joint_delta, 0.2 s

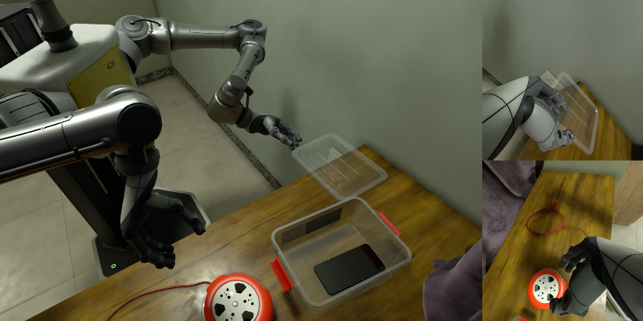R joints 117 90 -105 120 -87 93 21, 502 -374 242, 66 -2 -75, -62 -58 -53, 57, tips 13 14 134, 25 87 135, 6 88 135, -11 88 131. L joints 70 45 -71 123 -158 98 22, 630 83 92, 85 -45 -28, -26 -81 52, 34, tips 15 -27 134, 25 -75 135, 6 -78 135, -11 -77 131. Torso joints 577. Camera 696 -578 684, -24 66 -71, 96 26 -8

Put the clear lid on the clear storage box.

R502500501499502502498501t500500500m500500500 L528458463482517547729493t500492498i500505499m500504499r500501500 T498
